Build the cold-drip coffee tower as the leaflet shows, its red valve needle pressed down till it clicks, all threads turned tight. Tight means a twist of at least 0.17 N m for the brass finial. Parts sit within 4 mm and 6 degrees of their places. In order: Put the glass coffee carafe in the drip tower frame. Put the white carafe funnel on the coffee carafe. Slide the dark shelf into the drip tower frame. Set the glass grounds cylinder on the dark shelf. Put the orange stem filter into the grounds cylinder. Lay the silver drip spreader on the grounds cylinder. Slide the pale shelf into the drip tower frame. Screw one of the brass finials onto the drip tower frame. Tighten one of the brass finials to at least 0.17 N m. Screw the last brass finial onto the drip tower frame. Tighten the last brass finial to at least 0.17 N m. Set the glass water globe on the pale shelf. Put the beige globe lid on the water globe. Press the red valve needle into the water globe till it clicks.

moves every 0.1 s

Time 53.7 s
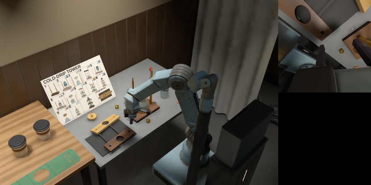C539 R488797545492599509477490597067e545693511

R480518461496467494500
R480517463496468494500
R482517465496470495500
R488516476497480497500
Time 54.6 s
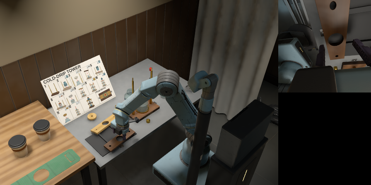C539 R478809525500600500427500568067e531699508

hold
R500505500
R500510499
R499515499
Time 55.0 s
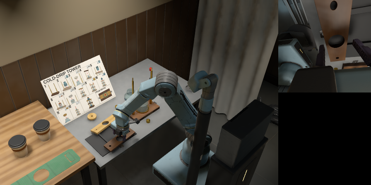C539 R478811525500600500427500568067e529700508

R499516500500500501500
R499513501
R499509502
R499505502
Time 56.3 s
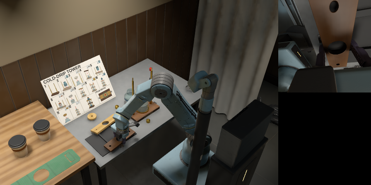C539 R477817526499600500427500568057e525702509

R500496501
R500489501
R504478506
R510466514500501500500e528485502
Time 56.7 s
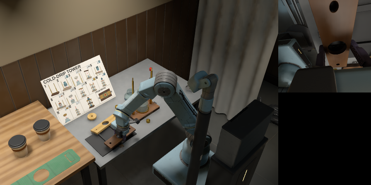C539 R478813527499600500427500568057e529700510

R515459520
R517456522
R518456524500501500500
R518457524
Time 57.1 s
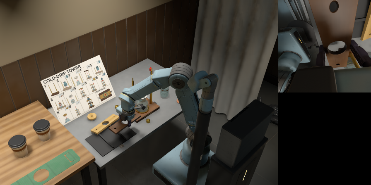C539 R485794536498600499428499569057e545693513

R518458524500501499500
R518456524501501499500
R517457523
R517456524500501500500
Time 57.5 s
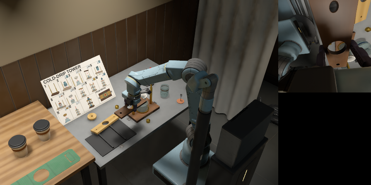C539 R494773548499600500429499571057e560689516

R517457524
R517458523
R517458523500501499500
R518457524
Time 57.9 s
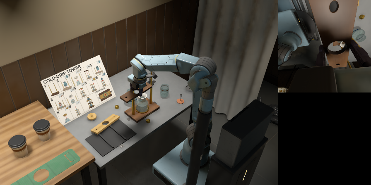C539 R502754558499600500430500572057e570688518

R518458526500501500500
R517461529
R514469535500501500500
R510481543500502499500
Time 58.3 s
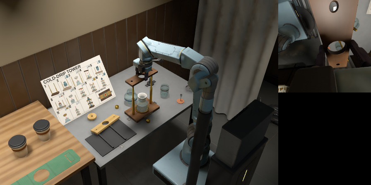C539 R508740570499600500431499572057e572688519

R506495547
R502508546501501500500
R500515536e470505508
R499517519
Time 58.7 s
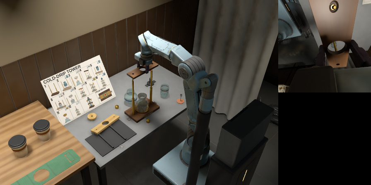C539 R509742589499600500433500574057e559690523

R499512506
R501506502
hold
hold
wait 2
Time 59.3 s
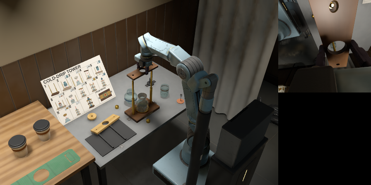C539 R509745590499600500432499574057e557690524

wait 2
R500500500
R499502500
R499504500499500500500
R499505500
R500505500
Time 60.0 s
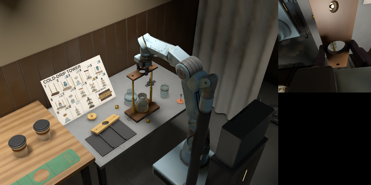C539 R509746590499600499433500574057e556690524

R500505500500501500500
R500505500
R500505500500500500500
R500505500
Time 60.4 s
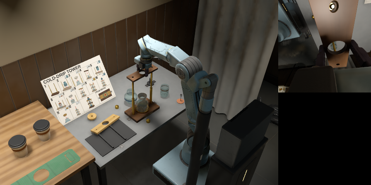C539 R509748590499600499433500574057e556690524

R500505500
R500505500
R500505500
R500505500
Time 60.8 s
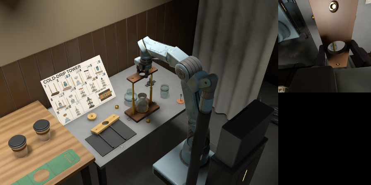C539 R509751590499600499433500574057e555690524

R500504500
R500504500
R500504500
hold
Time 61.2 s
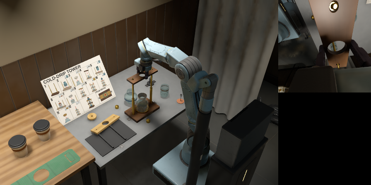C539 R509753590499600499433500574057e555691524

hold
hold
R500507500
R500516500
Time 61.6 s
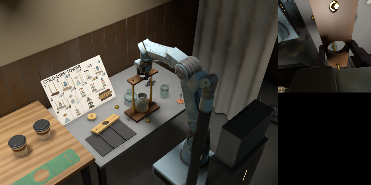C539 R509754590499600499433500574057e555691524

R500523500
R500527500
R500529500
R500528500
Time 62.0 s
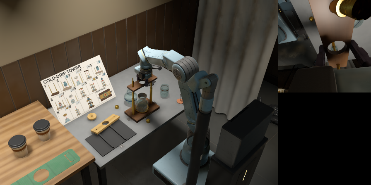C539 R509767590499600499433500574057e552691525

R500528500
R500529500
R500528500
R500526500
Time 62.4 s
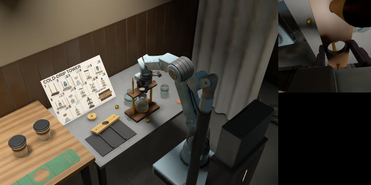C539 R509780590499600499433500574057e547693527

R500519499e489504501
R500512500
R500505500
R500501500
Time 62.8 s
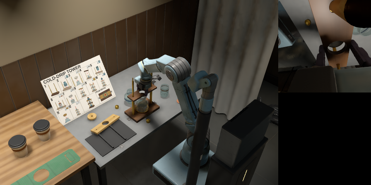C539 R509784590499600500433500574057e544694528

hold
hold
R500500500500500500510
hold
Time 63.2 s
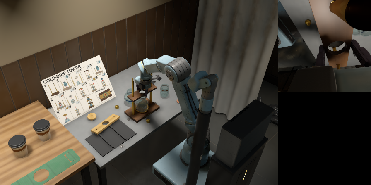C539 R509784590499600500433500574065e544694528

hold
hold
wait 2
R501494499500500500505
R505488495500501500500
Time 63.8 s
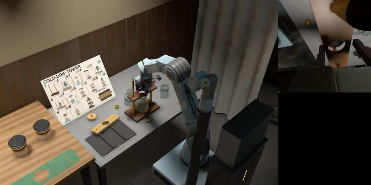C539 R509783590499600499433500574067e544694527

R514484486501509502500
R524483479503518503500
R533486479504524505500
R537491486503528506500
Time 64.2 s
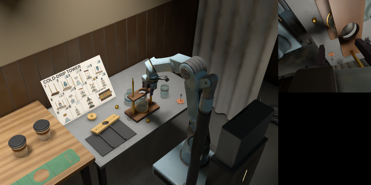C539 R519777582495600504452494588072e564689522

R538494502502530507500
R539496519502530507500
R536499531502529507500
R533502537501528508500
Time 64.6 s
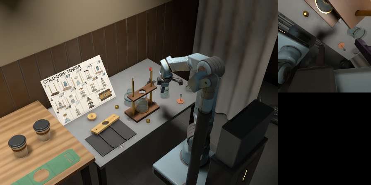C539 R535775589487598511496488599072e579688521

R525508542500528509500
R516515545500529509500
R505521543500527509500
R498525542500525509500
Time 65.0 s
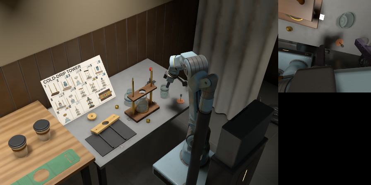C539 R543779605481597517535491593072e561690528

R493527540500524509500
R491528538500523509500e461521538
R492524528499516508500e472518531
R493519517500508504500
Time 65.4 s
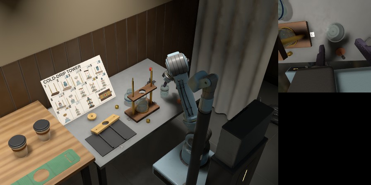C539 R540792623475594524567499574072e544698544

R495511506500503502500
hold
R499501500
hold
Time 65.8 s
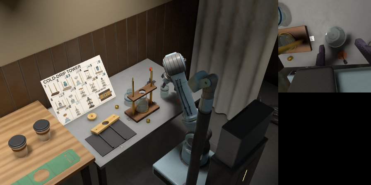C539 R539795624474593525569500572072e542700547

hold
hold
R498505501
R497510503
R496515504
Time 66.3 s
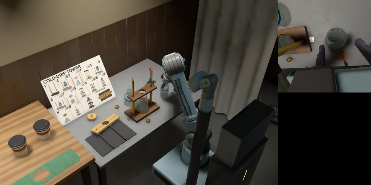C539 R538797625474593525569500572072e541701548

R495518504
R494519505
R495518506
R497514505
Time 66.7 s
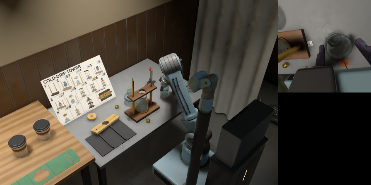C539 R536804627474593525569500573072e538705554

R500509504
R500504503
R500501501
hold
hold
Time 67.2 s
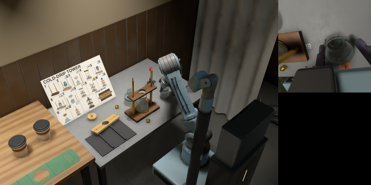C539 R536807628474593525569500572072e537706556

R500500500500500500460
R500500500500500500460
R500500500500500500460
R500500500500500500460
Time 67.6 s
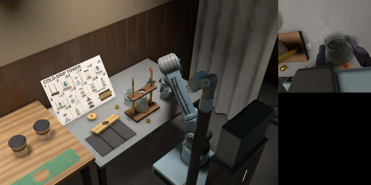C539 R536807628474593525569500572057e537706556

R500500500500500500490
R500500500500500500490
R500499500500500500490
R501493499
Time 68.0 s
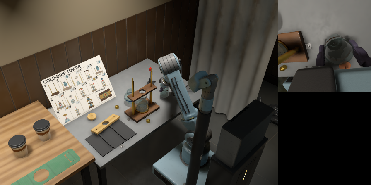C539 R536807628474593525569500572057e537706556

R503485497
R511479489
R517475480e517482474
R514469473
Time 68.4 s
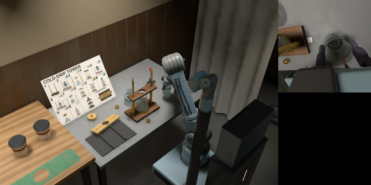C539 R540799624474593525569500572057e542700548

R505464470500499499500
R497460470500498499500
R490460471499498500500e545480459
R487459470499498500500e559483464
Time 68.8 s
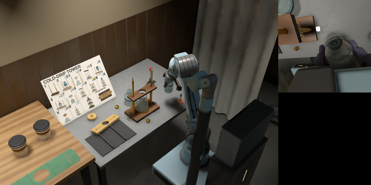C539 R540785612474593524568500573057e557691530

R487459472500498500500
R481461472500498500500
R476462471500498500500
R469468471500498500500
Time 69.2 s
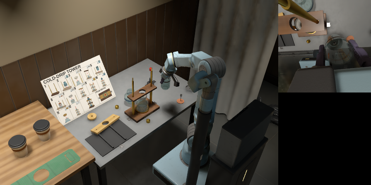C539 R532766598473593523565500576057e583688520

R463474473500497500500
R456482475
R454489480500498500500
R456497489
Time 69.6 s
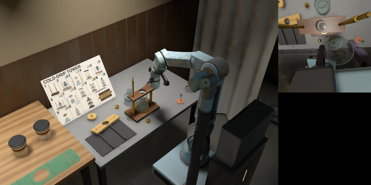C539 R517758589473593523563500577057e582688519

R460504498
R468512508500499501500
R477516513
R488516511500500500500
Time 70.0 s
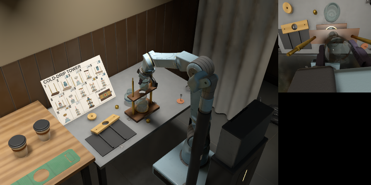C539 R501761589472593522562500578057e566688521

R495513505
R499507502
hold
R500501500
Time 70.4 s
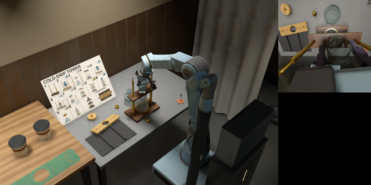C539 R499765591472593522562500578057e562689522

hold
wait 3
R500500500
R500502500
R500504500
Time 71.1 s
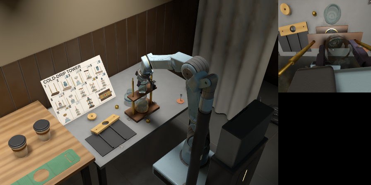C539 R499766591472593522562500578057e562689522

R500505500
R500505500
R500504500
R500504500
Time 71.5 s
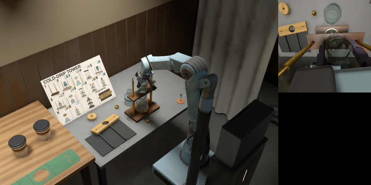C539 R499769591472593522562500578057e561689522

R500505500
R500505500
R500504500
hold
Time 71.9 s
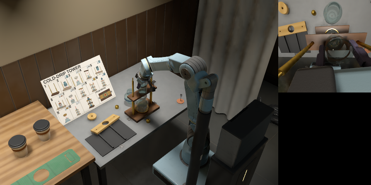C539 R499770591472593522562500578057e560689522

hold
R500501500500500500515
hold
hold
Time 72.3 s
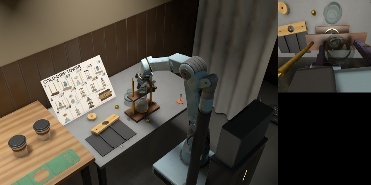C539 R499771591472593522562500578072e560689522

hold
hold
hold
R500494497
R501487494
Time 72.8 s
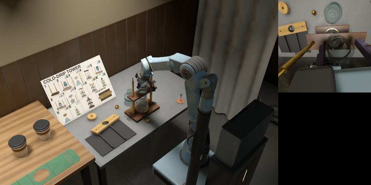C539 R499770591472593522562500578072e561689522

R505479492
R510474491
R519474487
R526480484
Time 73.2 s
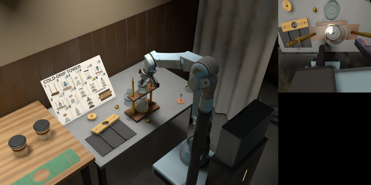C539 R505758585472593522562500578072e573688520

R534495493499498497500
R540510505498497495500
R541521515497496494500
R538526520496496494500
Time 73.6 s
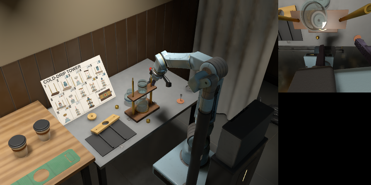C539 R520762587476595519559499581072e582688519

R536529523496496494500
R538530524497496494500
R538529523497496494500
R538529523497495493500
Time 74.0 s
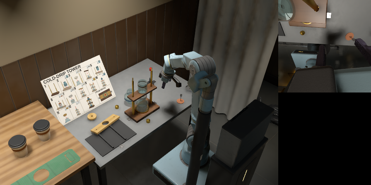C539 R538777598485598511553498585072e570688523

R538528523497495493500
R537528523496496494500
R537529524496496494500e465514535
R537529523497495494500e472516539
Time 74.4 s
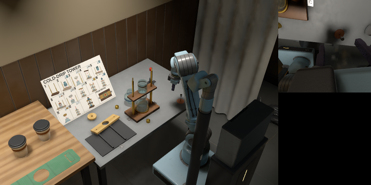C539 R554789609494600505547499588072e554693536

R536528522497495495500e481517540
R533527520497496495500
R522523513498498496500
R511517506499499498500
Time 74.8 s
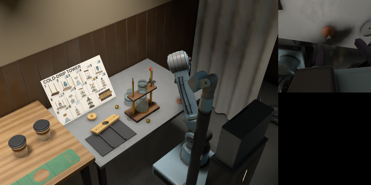C539 R566800616500600500542500591072e548700552

R504509502
hold
R500500500
hold
hold
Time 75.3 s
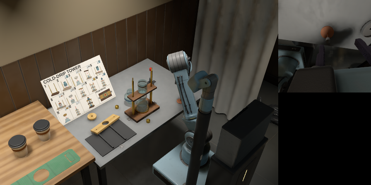C539 R567801616500600500542500591072e547701554

R500505500500500500460
R500510500500500500460
R500514500500500500460
R500516500500500500462
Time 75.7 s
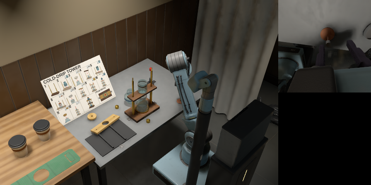C539 R567805616500600500542500591053e547702556

R500514502
R501509503
R501504502
hold
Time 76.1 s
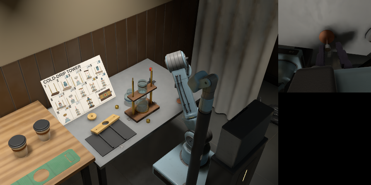C539 R567810617500600500542500591027e546704560

hold
hold
R500500500501500500473
hold
R500500500500500500500
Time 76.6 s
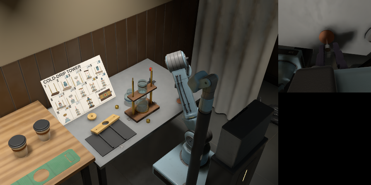C539 R567810617500600501542499591015e546704560

hold
hold
hold
R501495500
